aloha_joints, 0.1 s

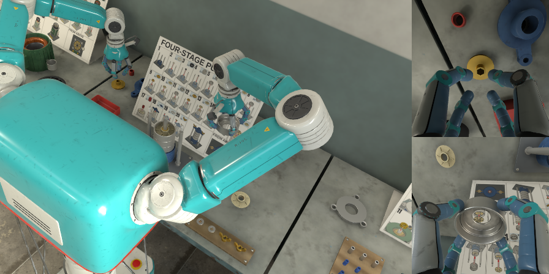R joints 129 63 -108 116 114 -75 22, 413 -204 212, 11 -10 -99, 70 72 0, 64, tips 0 -38 123, 38 0 123, 0 39 123, -39 0 123. L joints 96 68 -98 97 -77 71 -17, 494 313 71, 0 0 -100, 49 -87 0, 33, tips 0 23 123, 23 0 123, 0 -23 123, -23 0 123. Torso joints 365. Base. Camera -333 -505 1004, 61 30 -74, 55 -82 13
[1.670, 1.189, -1.716, 1.694, -1.344, 1.238, -0.289, 0.26, 0.000, 0.023, 0.123, 0.023, 0.000, 0.123, 0.000, -0.023, 0.123, -0.023, 0.000, 0.123, 2.256, 1.097, -1.883, 2.025, 1.996, -1.304, 0.387, 0.51, 0.000, -0.038, 0.123, 0.038, 0.000, 0.123, 0.000, 0.039, 0.123, -0.039, 0.000, 0.123, 0.365, 0.000, 0.000, 0.000]

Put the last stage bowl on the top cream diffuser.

[1.671, 1.190, -1.715, 1.695, -1.343, 1.239, -0.289, 0.26, 0.000, 0.023, 0.123, 0.023, 0.000, 0.123, 0.000, -0.023, 0.123, -0.023, 0.000, 0.123, 2.322, 0.986, -1.841, 2.020, 2.081, -1.301, 0.487, 0.39, 0.000, -0.034, 0.122, 0.031, 0.000, 0.121, 0.000, 0.030, 0.121, -0.030, 0.000, 0.121, 0.364, 0.000, 0.000, 0.000]
